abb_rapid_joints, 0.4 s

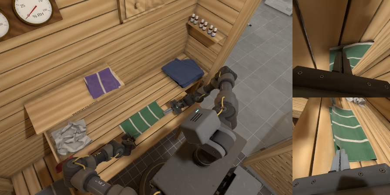R joints 58 67 -125 103 18 15 -164, 398 -303 27, 40 76 -52, 87 -14 47, 2. L joints 72 21 -120 111 -19 -43 47, 446 21 31, 37 -46 -81, 87 -13 47, 2. Torso joints 805. Base. Camera 110 244 1189, 36 -40 -85, -72 -70 2
T_ROB_R: MoveAbsJ [58.4,67.3,-125.4,103.4,18.5,15.1,-163.9], vmax, fine, tool0;
T_ROB_R: g_MoveTo 1.9;
T_ROB_L: MoveAbsJ [72.2,21.4,-120.3,111.3,-19.0,-43.0,47.2], vmax, fine, tool0;
T_ROB_L: g_MoveTo 1.9;
Set_torso [805.2];
Set_base [0.0,0.0,0.0];

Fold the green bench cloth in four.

T_ROB_R: MoveAbsJ [58.7,67.3,-125.2,103.2,18.2,15.3,-163.6], vmax, fine, tool0;
T_ROB_R: g_MoveTo 16.9;
T_ROB_L: MoveAbsJ [72.5,21.4,-120.1,111.1,-19.3,-42.6,47.4], vmax, fine, tool0;
T_ROB_L: g_MoveTo 16.2;
